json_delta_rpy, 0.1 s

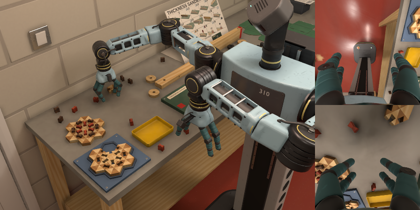R 262 -637 80, 2 8 -100, -98 22 0, 56, tips 18 -36 131, 19 36 131, -19 36 131, -19 -36 131. L 344 -51 245, 0 0 -100, 0 -100 0, 112, tips 19 66 131, 19 -66 131, -19 -66 131, -19 66 131. Base. Camera 974 441 1001, -54 -58 -61, -71 70 -3

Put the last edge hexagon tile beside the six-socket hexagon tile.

{"right": {"position": {"x": -10.5, "y": -10.6, "z": -0.2}, "rotation": {"roll": -0.3, "pitch": 0.2, "yaw": -4.0}}}
